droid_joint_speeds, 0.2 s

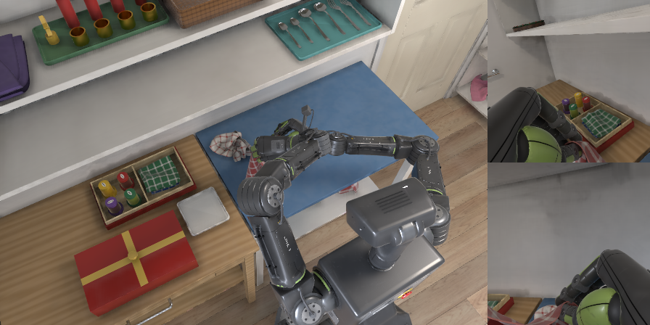R joints 71 45 -75 107 15 -34 111, 598 -53 1020, 39 73 -56, 90 -17 41, 0, tips 15 41 125, 22 51 126, 4 49 125, -13 47 122, -27 49 109. L joints 139 2 -120 97 86 -101 153, 515 71 1148, 55 13 -82, -30 -89 -34, 0, tips 15 -39 125, 21 -52 126, 4 -47 125, -13 -47 122, -27 -49 109. Torso joints 374. Base. Camera -127 440 2206, 49 -24 -84, -49 -87 -4

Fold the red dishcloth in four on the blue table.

[0.53, 0.16, -0.42, -0.17, 0.55, 0.38, -0.67, 1.00, 0.000, 0.000, 0.000, 0.000, 0.000, 0.000, 0.000, 0.000, 0.000, 0.000, 0.000, 0.000, 0.000, 0.000, 0.000, 0.01, 0.06, 0.04, 0.22, -0.15, 0.15, -0.31, 1.00, 0.000, 0.000, 0.000, 0.000, 0.000, 0.000, 0.000, 0.000, 0.000, 0.000, 0.000, 0.000, 0.000, 0.000, 0.000, 0.000, 0.000, 0.000, 0.00]
